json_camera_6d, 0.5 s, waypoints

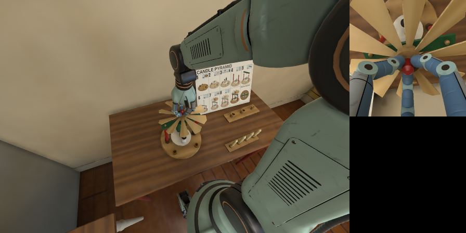R 34 -21 568, 1 60 80, -93 -28 23, 12, tips 0 -13 147, 12 7 147, -13 8 146. Base. Camera 725, 0 -58 -81
{"arm": {"position": [0.034, -0.021, 0.568], "rotation": [-0.362, 0.750, -0.553, -0.932, -0.283, 0.227], "gripper": 0.012, "thumb": [0.000, -0.013, 0.147], "index": [0.012, 0.007, 0.147], "middle": [-0.013, 0.008, 0.146]}, "base": [0.000, 0.000, 0.000]}

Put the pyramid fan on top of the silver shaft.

{"arm": {"position": [0.034, -0.023, 0.564], "rotation": [-0.371, 0.742, -0.559, -0.928, -0.287, 0.236], "gripper": 0.017, "thumb": [0.000, -0.016, 0.146], "index": [0.015, 0.008, 0.146], "middle": [-0.016, 0.009, 0.146]}, "base": [0.000, 0.000, 0.001]}
